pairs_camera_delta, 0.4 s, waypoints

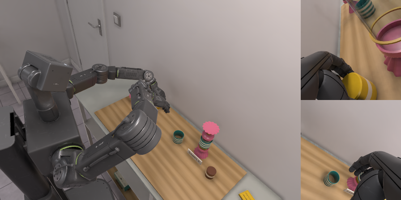R 31 53 982, -5 72 70, 90 -28 35, 66, tips 13 0 105, 18 78 105, 3 80 105, -10 79 102, -23 82 89. L 48 18 1369, -4 72 69, -84 -40 36, 43, tips 13 -10 105, 18 -66 105, 3 -66 106, -10 -62 102, -23 -63 92. Base. Camera 1016, 4 -72 -69

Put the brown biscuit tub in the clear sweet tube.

R: position x=+80 y=+95 z=-11 rotation rx=-0.4 ry=+0.4 rz=+0.3 grip=-6 thumb thumb_x=+0 thumb_y=+2 thumb_z=+0 index index_x=+0 index_y=-2 index_z=+0 middle middle_x=+0 middle_y=-2 middle_z=+0 ring ring_x=+0 ring_y=-1 ring_z=+0 little little_x=+0 little_y=-3 little_z=+2 | L: position x=+2 y=-42 z=-42 rotation rx=+0.0 ry=-0.4 rz=-0.3 grip=-17 thumb thumb_x=+0 thumb_y=-14 thumb_z=-1 index index_x=+0 index_y=+8 index_z=-1 middle middle_x=+0 middle_y=+6 middle_z=-1 ring ring_x=+0 ring_y=+3 ring_z=+0 little little_x=+0 little_y=+3 little_z=+0 | base forward=+0 left=+0 turn_left=+0.0
